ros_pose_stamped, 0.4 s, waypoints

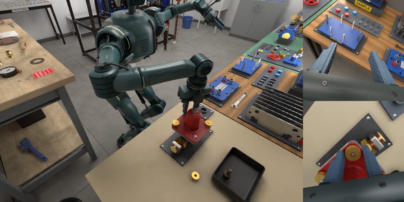R 459 -298 898, 1 2 -100, 77 64 1, 33. L 464 381 1047, 84 0 -55, 0 -100 -1, 60. Base. Camera 503 -777 1354, -31 67 -67, 90 43 1
right_pose: {position: {x: 0.4589, y: -0.2981, z: 0.8981}, orientation: {x: -0.425, y: -0.905, z: -0.008, w: 0.001}}
right_gripper: {position: 0.0335}
left_pose: {position: {x: 0.4642, y: 0.3814, z: 1.0465}, orientation: {x: -0.880, y: 0.001, z: -0.475, w: 0.003}}
left_gripper: {position: 0.0602}
base: {forward: 0.0000, left: 0.0000, turn_left: 0.000}

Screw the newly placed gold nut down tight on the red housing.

right_pose: {position: {x: 0.4590, y: -0.2982, z: 0.8985}, orientation: {x: -0.215, y: -0.977, z: -0.007, w: -0.004}}
right_gripper: {position: 0.0005}
left_pose: {position: {x: 0.4642, y: 0.3814, z: 1.0469}, orientation: {x: -0.880, y: 0.001, z: -0.475, w: 0.003}}
base: {forward: 0.0000, left: 0.0001, turn_left: 0.000}
